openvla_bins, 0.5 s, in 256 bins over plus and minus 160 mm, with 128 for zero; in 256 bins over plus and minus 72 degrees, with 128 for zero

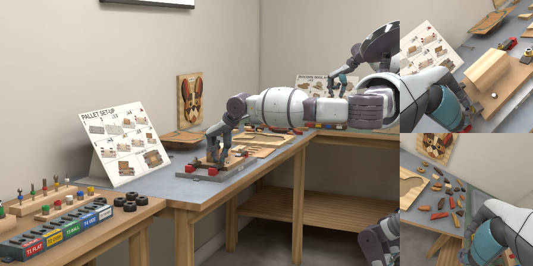R 742 -211 2938, 1 98 18, -75 -11 66, 14, tips 22 34 153, 23 82 155, 8 55 93. L 72 99 2111, -1 98 18, 76 12 -63, 1, tips 24 -43 153, 24 -75 155, 9 -55 79. Base. Camera 555, -1 -98 -18

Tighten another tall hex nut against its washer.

128 128 128 128 128 128 30 128 128 128 128 128 128 128 128 128 128 114 124 128 117 126 21 127 134 128 127 123 128 128 128 132 128 128 128
